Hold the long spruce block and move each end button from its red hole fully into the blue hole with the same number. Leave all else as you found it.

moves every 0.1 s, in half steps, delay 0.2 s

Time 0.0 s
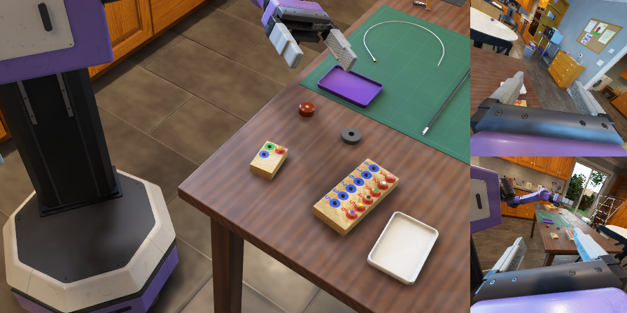C548 R420629373578507562559459431094e320589388 L535627413535507407413466465094e497658538

hold
Re489512496
Re475530490
Re463546485
Re459554485
R499500498500500500494e462558486 L500500500500500500492
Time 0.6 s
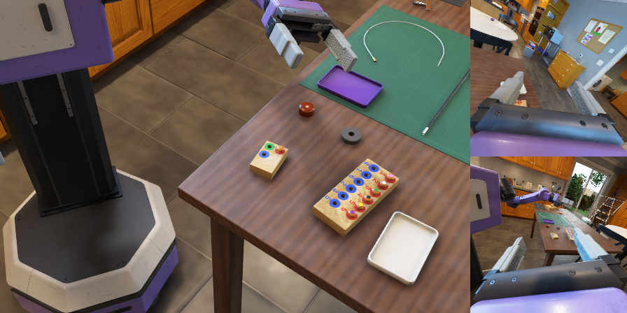C548 R420629373578507562559459431094e316593387 L535627413535507407413466465094e497658538

R510504502501504502500e474544488 L504506498504504498500
R529510508503510505500e492522493 L510514493507510496500
R553518516504516509500 L519524488513520491500
R575526525506522513500 L526536485519528488500
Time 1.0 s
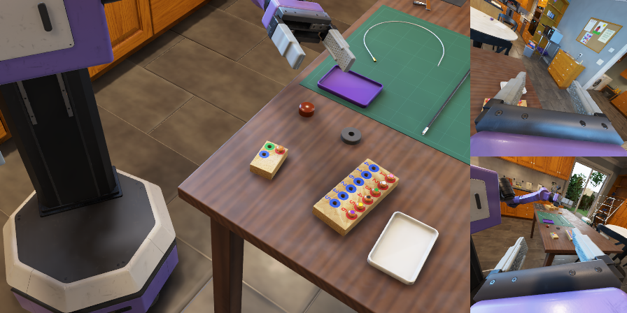C548 R421630373579507561558460429088e312601385 L535628412533508406412468466086e498657539

R589530527507526514500 L531540482522532487500
R595534529508530516500 L531544482524534486500
R597536528510530515500 L530544480523536484500
R595538529510530515500 L529544481523536484500
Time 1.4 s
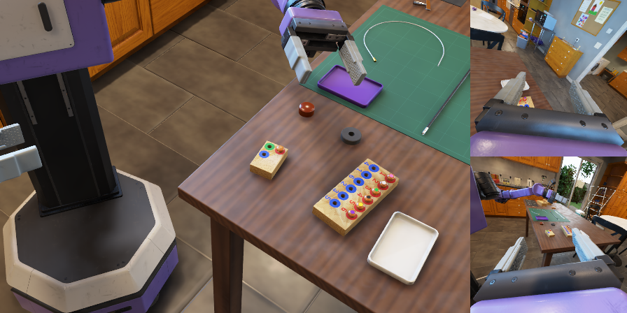C548 R435635378586511550551467420088e317599384 L540634410518518403405478479086e503649538

R595538529510530515500 L527544482523536484500
R595538529508530516500 L527548482524536486500
R595540529509530518500 L527548482523536484500
R594540527509530518500 L528548484523536484500
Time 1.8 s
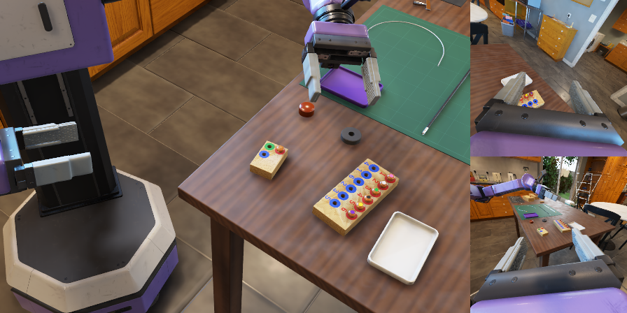C548 R449640382591516538541475412088e324598382 L545641407502529404401487494086e508648533

R594540527508530516500 L526550485525536483500
R593540525508530516500 L526550485526536485500
R591542526508530516500 L523552484526534485500
R591544526509530518500 L523552484524534486500
